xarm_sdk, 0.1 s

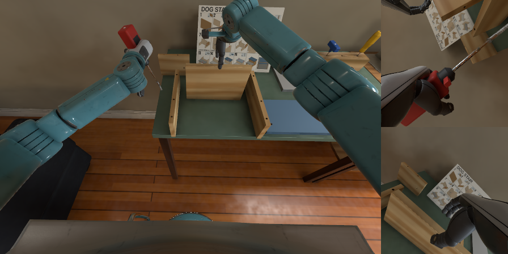R 698 -105 1007, 0 0 -100, 100 -3 0, 58, tips 15 10 124, 21 83 125, 4 84 125. L 693 224 1053, 71 66 -25, -71 66 -24, 0, tips 10 -24 125, 20 -39 107, 6 -32 88. Base. Camera 134 1 1366, 56 1 -83, 2 -100 0
right.set_servo_cartesian([697.9, -104.9, 1006.7, -180.0, 0.0, 88.5])
right.set_gripper_position(514)
right.move_thumb(14.9, 10.3, 124.5)
right.move_index(21.0, 83.0, 125.2)
right.move_middle(4.0, 83.6, 125.4)
left.set_servo_cartesian([692.8, 223.7, 1052.7, -136.6, 69.5, -91.5])
left.set_gripper_position(0)
left.move_thumb(10.1, -23.8, 124.8)
left.move_index(19.9, -38.8, 106.7)
left.move_middle(5.5, -31.7, 88.4)
base.move(0.0, 0.0, 0.0)

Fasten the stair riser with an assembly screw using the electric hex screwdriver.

right.set_servo_cartesian([698.2, -104.9, 1006.6, -180.1, -0.1, 88.5])
right.set_gripper_position(515)
right.move_thumb(14.9, 9.8, 124.5)
right.move_index(21.0, 83.1, 125.2)
right.move_middle(4.0, 83.5, 125.3)
left.set_servo_cartesian([692.5, 223.8, 1053.7, -137.2, 69.3, -92.1])
left.set_gripper_position(1)
left.move_thumb(11.0, -45.9, 121.5)
left.move_index(19.8, -33.2, 102.7)
left.move_middle(6.2, -24.4, 72.0)
base.move(0.0, -0.2, 0.0)
